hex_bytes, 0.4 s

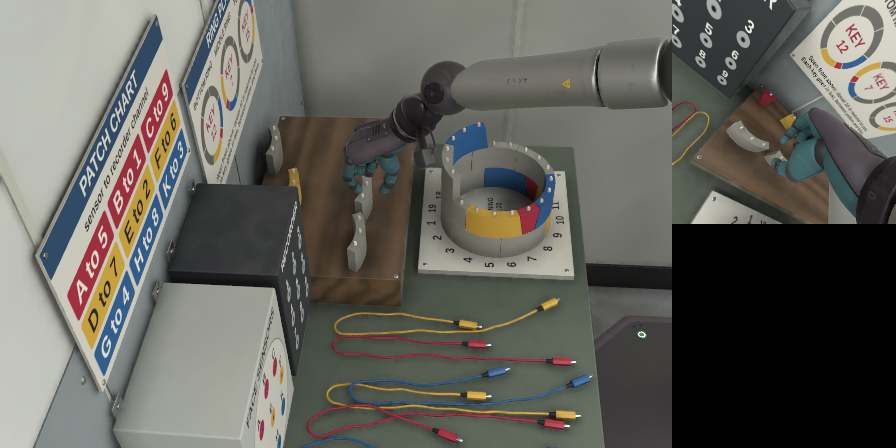R -13 948 1015, -1 99 13, -100 -2 9, 14, tips 15 26 125, 15 67 125, 7 43 74, -10 41 66, -21 39 59. Base. Camera 1064, -5 71 70, 100 7 0

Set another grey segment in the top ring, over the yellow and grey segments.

8C38899347D0780728D9A800800800800800800800800800800800800800800800800800800
